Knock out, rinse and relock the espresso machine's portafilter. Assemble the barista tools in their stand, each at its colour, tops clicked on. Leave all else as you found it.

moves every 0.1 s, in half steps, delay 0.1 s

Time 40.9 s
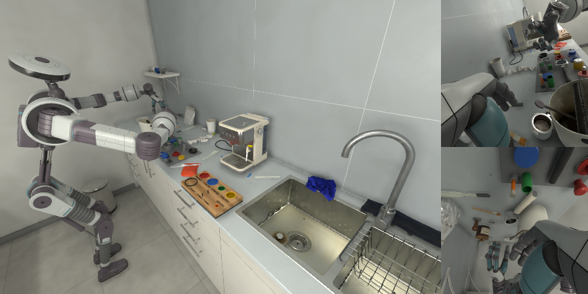C527 R387612638477465591453586521044t521526653i534590655m509590654e406611471 L351637702499596473409510541086t521495653i534389654m509389654e229598684

R530516464517450446500 L519542475492512506500
R527516465518448449500 L519540477492510506500
R526514467521446452500 L519538475492510506500
R524514468522444455500 L521536476492512504500
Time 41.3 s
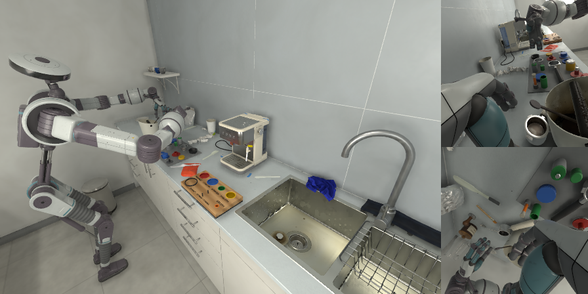C527 R391616629436473572481596519044t521526653i534590655m509590654e405617473 L355645697493594468412510547086t521495653i534389654m509389654e237602682

R523514470524442455500 L519536475492512506500
R522510474523444459500 L519536477494510506500
R512508483516464474500 L512524485496506505500
R504502495506484489500
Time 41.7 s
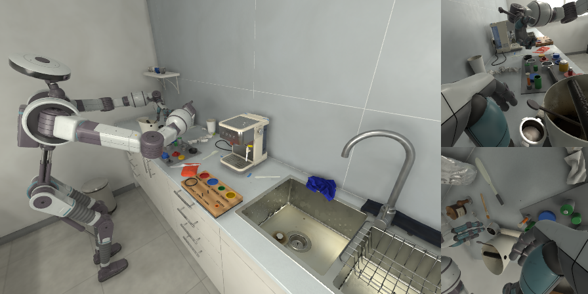C527 R395620621408488538500595530044t521526653i534590655m509590654e406616483 L359652692487592464416509554086t521495653i534389654m509389654e246606680

hold
L499496497501500498500
hold
hold
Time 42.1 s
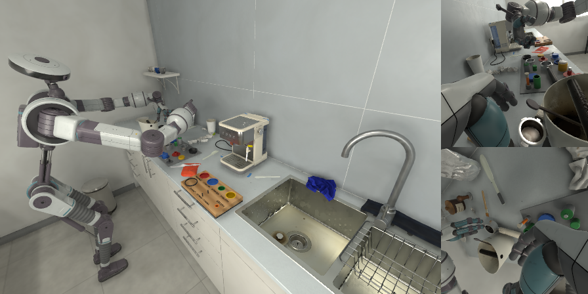C527 R395619621407490535501595532044t521526653i534590655m509590654e406615486 L359652692487592464416509554086t521495653i534389654m509389654e247606680

L502500501
R501500503 L504500501
R499500502
hold
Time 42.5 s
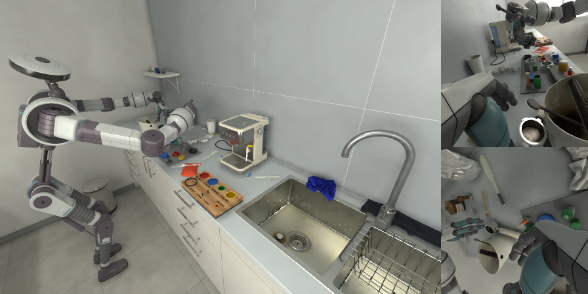C527 R395620621407490535501595531044t521526653i534590655m509590654e406615486 L360653692487592464416509554086t521495653i534389654m509389654e247606680

hold
hold
hold
L493518491501500503500
